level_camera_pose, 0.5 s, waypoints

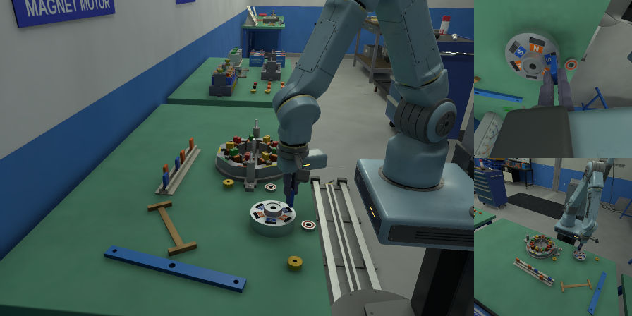R 122 412 704, 0 100 0, 96 0 29, 6. Base. Camera 498, 0 43 90, 100 -1 0
R530603426500600500596500529006 B500500500

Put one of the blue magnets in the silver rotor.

R530604426500600500596500529000
